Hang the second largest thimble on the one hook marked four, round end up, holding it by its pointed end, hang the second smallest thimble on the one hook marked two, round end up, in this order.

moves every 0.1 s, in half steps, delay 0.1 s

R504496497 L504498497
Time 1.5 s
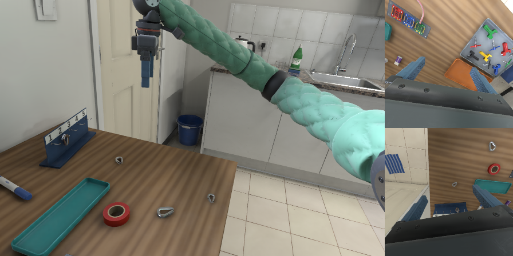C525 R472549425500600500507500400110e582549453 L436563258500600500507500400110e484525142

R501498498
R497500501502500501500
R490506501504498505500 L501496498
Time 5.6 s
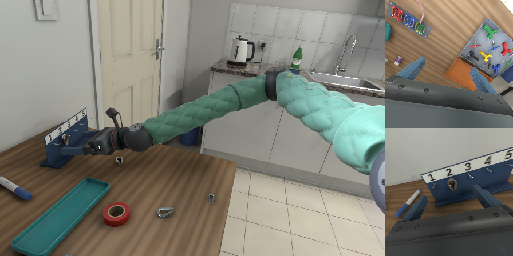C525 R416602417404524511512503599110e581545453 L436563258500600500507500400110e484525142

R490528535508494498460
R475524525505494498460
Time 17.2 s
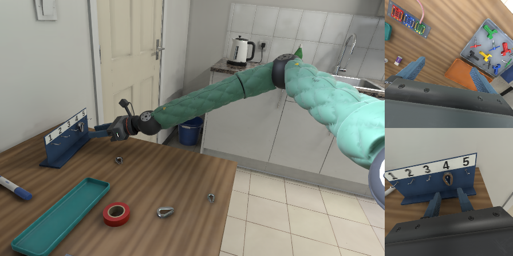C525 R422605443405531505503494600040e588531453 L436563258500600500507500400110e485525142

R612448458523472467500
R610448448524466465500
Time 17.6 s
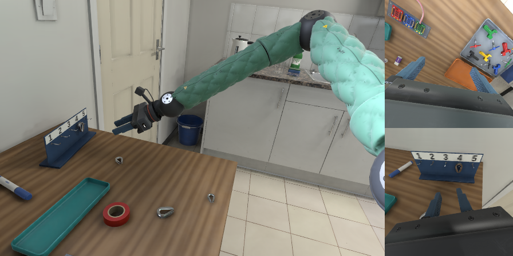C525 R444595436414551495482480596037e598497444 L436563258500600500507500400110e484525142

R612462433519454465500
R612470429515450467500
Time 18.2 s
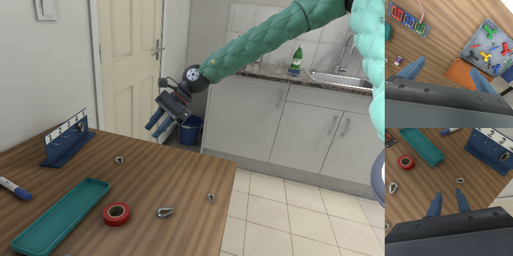C525 R479587414445579471432478570033e615472430 L436563258500600500507500400110e484525142

R614508416498440478500e528518506
R613518418494442481500e522528514
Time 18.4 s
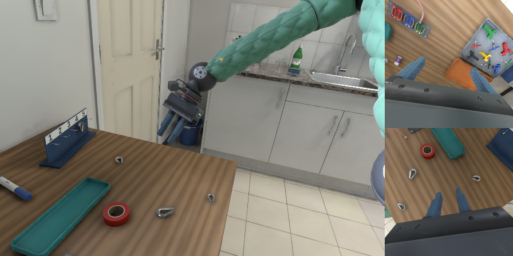C525 R493587404462584460415485550030e622473429 L436563258500600500507500400110e484525142

R608524422490444485500e513532518
R605536425488448489500
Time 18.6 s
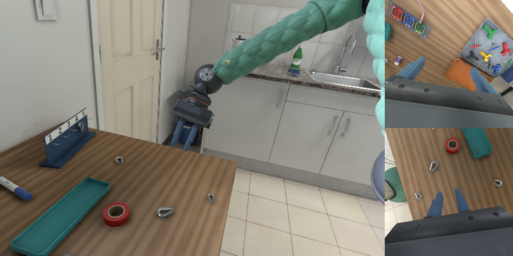C525 R502589398472585455408490537030e624474429 L436563258500600500507500400110e484525142

R600546429487452491500
R582554442487460491500
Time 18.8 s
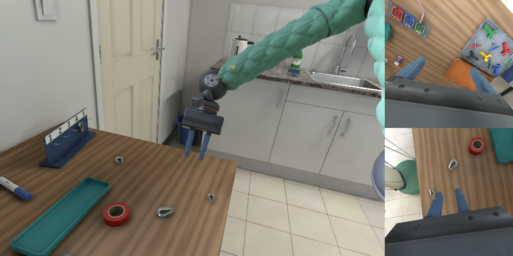C525 R513593391485584447402494520030e627476430 L436563258500600500507500400110e484525142

R559554459488468493500
R533542477491478495500
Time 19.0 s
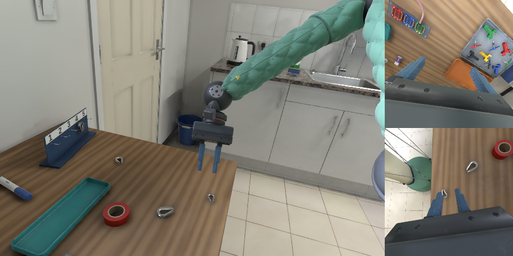C525 R523600384497581441400499503030e625482434 L436563258500600500507500400110e484525142

R516528488495488497500
R508514493498494499500
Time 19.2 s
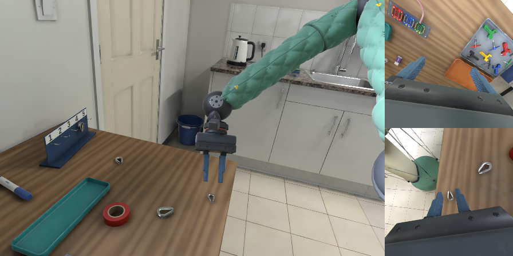C525 R525604382502579439400500496030e624485436 L435564258500600500507500400110e484525142

hold
hold
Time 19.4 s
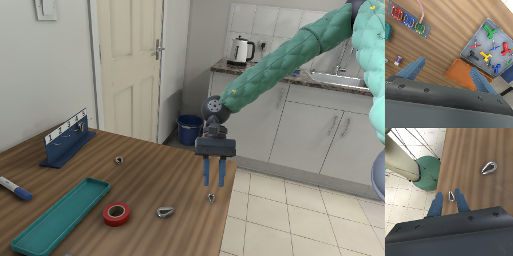C525 R526606381503579438400500495030e623486436 L435564258500600500507500400110e484525142

R501496498
hold
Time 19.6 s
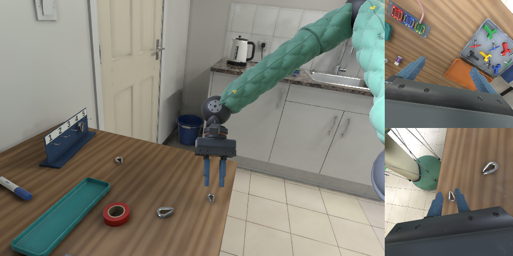C525 R526606381503579438400500495030e623485436 L436563258500600500507500400110e484525142

hold
R500498500
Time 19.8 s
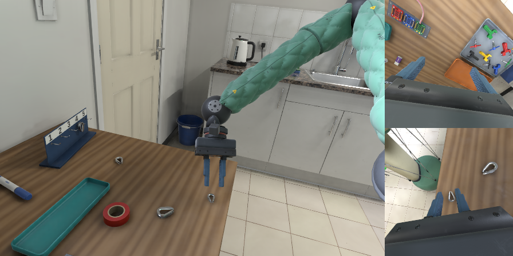C525 R526606381503579438400500495030e623486436 L436563258500600500507500400110e484525142

hold
hold
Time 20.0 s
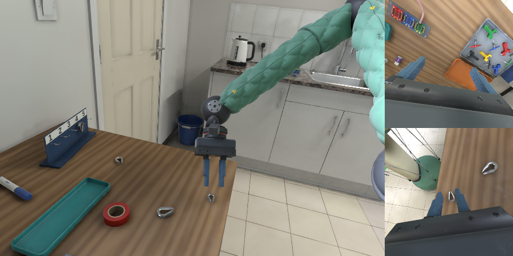C525 R526606381503579438400500495030e623486437 L435563258500600500507500400110e484525142

hold
R501502498
R501510498
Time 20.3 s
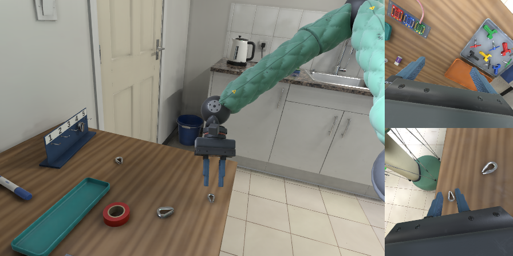C525 R526606382503579438400500495030e623486437 L436563258500600500507500400110e484525142

R503520499
R503528499500502500500
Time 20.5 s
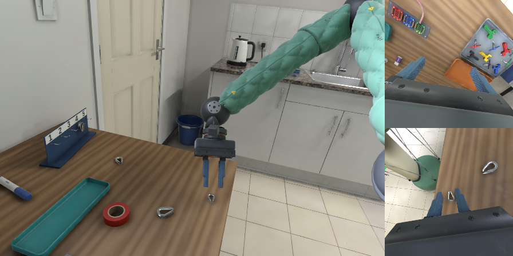C525 R526608381503579438400500495030e622487437 L436563258500600500507500400110e484525142

R502532501
R500528500
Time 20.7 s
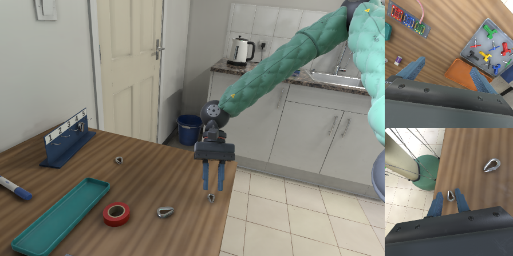C525 R526611382503579438400500495030e620489439 L435563258500600500507500400110e484525142

R503522499
R504514497
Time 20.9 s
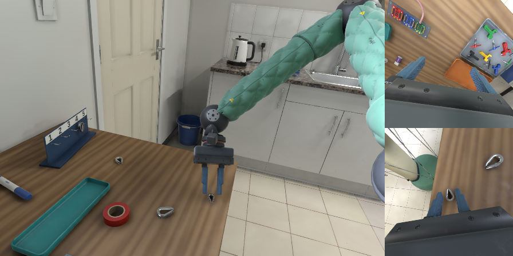C525 R525614382503579438400500495030e619489439 L435563258500600500507500400110e484525142

hold
R501498498
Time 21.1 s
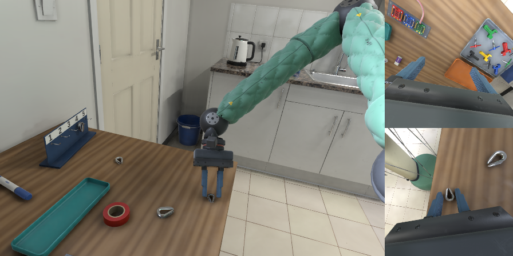C525 R526616382503579438400500495030e618490440 L435563258500600500507500400110e484525142

R501496498502500501493
hold
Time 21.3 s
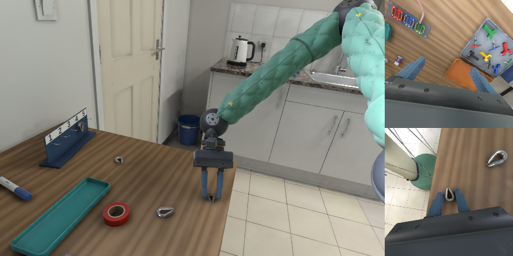C525 R526616382503579438400500495030e618490440 L436563258500600500507500400110e484525142

R503496499500500500493
hold
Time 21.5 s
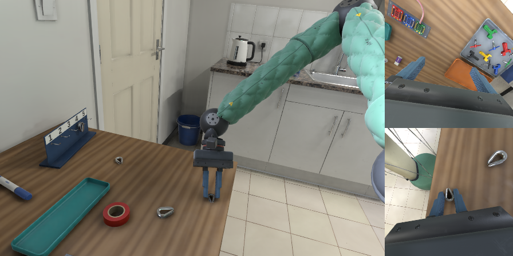C525 R526616382503579439400500495023e618490440 L436563258500600500507500400110e484525142

R503498499500500500493
R501498498
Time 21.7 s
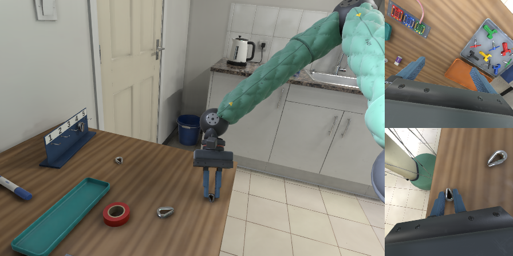C525 R526616382503579439400500495020e618490440 L435563258500600500507500400110e484525142

hold
R501496498500500500504
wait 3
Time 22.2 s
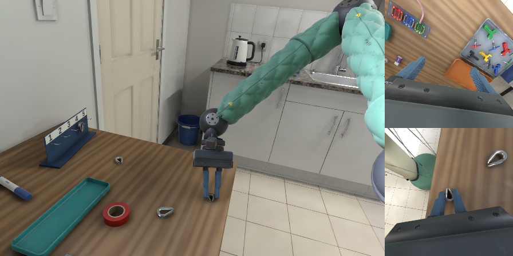C525 R525616382503579439400500495020e618490440 L436563258500600500507500400110e484525142

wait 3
R504498497
hold
hold
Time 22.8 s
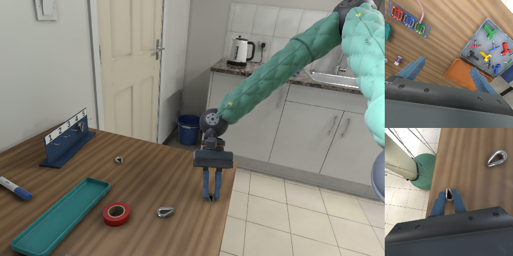C525 R526616382503579438400500495020e618490440 L435563258500600500507500400110e484525142

R503496499
hold
R503494499
R501486498503498504500
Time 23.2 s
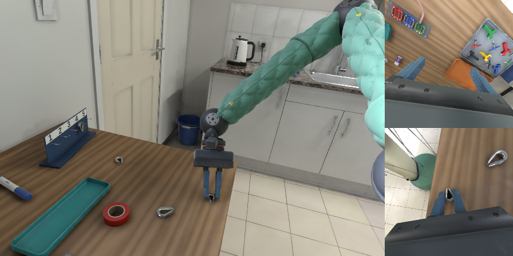C525 R526616382503579438400500495020e618490440 L435563258500600500507500400110e484525142

R498472499504496509500
R490450501506492515500e517482489
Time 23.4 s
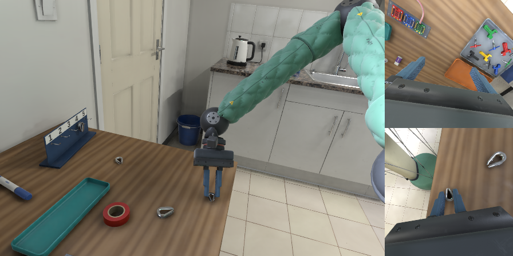C525 R526614382502579439400499495020e619490439 L435563258500600500507500400110e484525142

R480432507508488523500
R454420518515484531500
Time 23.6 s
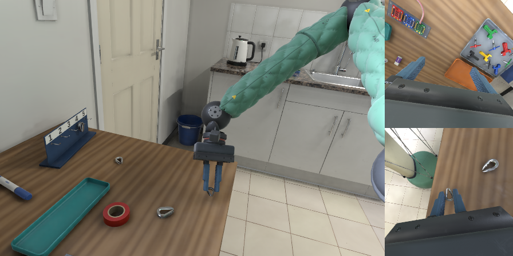C525 R524609382499581441401493491020e622487438 L436563258500600500507500400110e484525142

R428416527519480540500
R407426536522476544500
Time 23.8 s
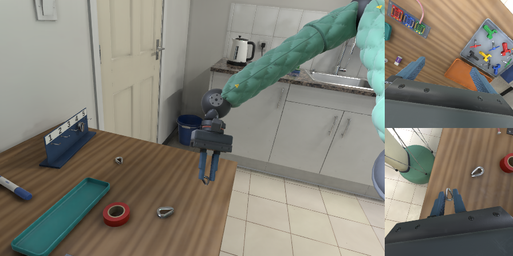C525 R516598385491585447404478482020e627485435 L436563257500600500507500400110e484525142

R395438543527472547500
R387454545531472547500e462530523
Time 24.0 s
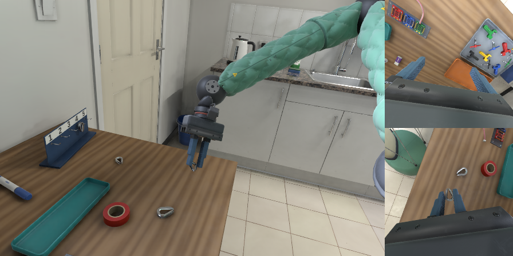C525 R508593389484586452409468473020e628486436 L436563257500600500507500400110e484525142

R379462546535470549500e452530526
R382476545536470547500e439538528
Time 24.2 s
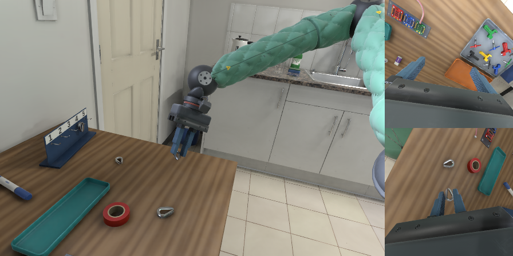C525 R496589394474588460419458460020e626489438 L435564258500600500507500400110e484525142

R379484546539470546500e435542531
R378492548541470545500e427544529
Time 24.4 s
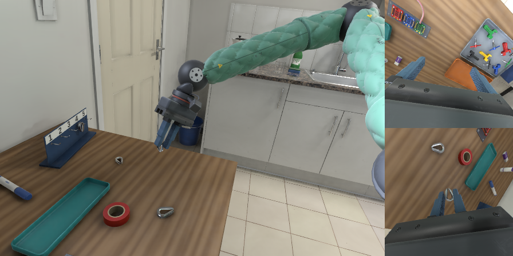C525 R483587399464588468432452445020e621492440 L435563258500600500507500400110e484525142

R379500546545470543500
R378508545546470541500
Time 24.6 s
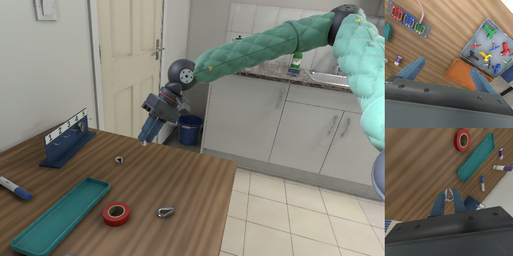C525 R470587404454585476446452431020e615496443 L435563258500600500507500400110e484525142

R379514543547472539500
R381520542547476535500
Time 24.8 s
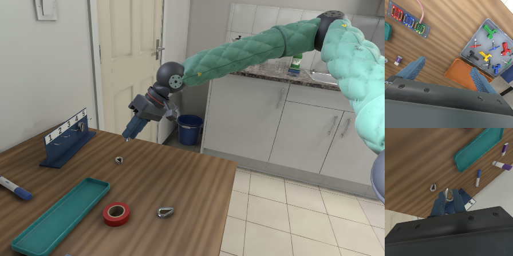C525 R457588409444582484461458418020e607501445 L435563258500600500507500400110e484525142

R383524539548478533500
R385532535546480529500
